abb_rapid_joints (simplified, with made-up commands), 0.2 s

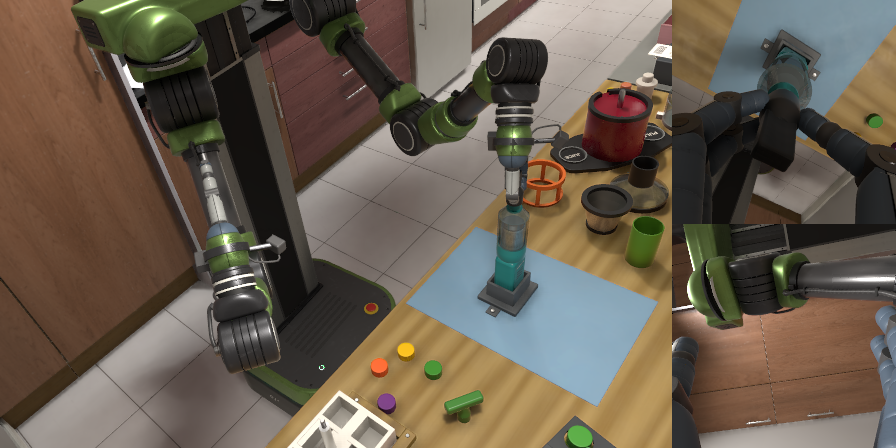R joints 35 32 95 -3 104 2, 336 -390 1186, -81 58 -2, -3 -8 -100, 126, tips 0 -75 146, 12 74 147, -12 74 147. L joints -17 53 87 28 -111 143, 662 6 1050, 3 9 -100, 35 -93 -8, 19, tips 0 17 143, 12 -19 146, -12 -18 145. Torso joints 497. Base. Camera 976 -772 1745, -53 53 -66, 79 60 -15
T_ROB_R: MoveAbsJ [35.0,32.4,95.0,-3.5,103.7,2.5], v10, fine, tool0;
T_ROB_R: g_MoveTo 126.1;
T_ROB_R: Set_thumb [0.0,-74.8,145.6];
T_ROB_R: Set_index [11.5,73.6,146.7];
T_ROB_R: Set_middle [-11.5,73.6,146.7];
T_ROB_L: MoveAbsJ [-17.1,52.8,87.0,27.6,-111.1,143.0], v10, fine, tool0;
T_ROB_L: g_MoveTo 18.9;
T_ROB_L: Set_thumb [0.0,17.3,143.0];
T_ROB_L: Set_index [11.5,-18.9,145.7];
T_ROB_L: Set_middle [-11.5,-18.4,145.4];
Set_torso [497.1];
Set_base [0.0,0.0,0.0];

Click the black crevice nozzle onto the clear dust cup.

T_ROB_R: MoveAbsJ [34.9,32.5,94.9,-3.5,103.8,2.4], v10, fine, tool0;
T_ROB_L: MoveAbsJ [-17.0,50.6,87.2,27.2,-109.4,141.9], v80, fine, tool0;
T_ROB_L: g_MoveTo 4.3;
T_ROB_L: Set_thumb [0.0,-8.8,129.9];
T_ROB_L: Set_index [11.5,6.9,133.8];
T_ROB_L: Set_middle [-11.5,5.8,134.8];
Set_base [0.0,-0.1,0.0];
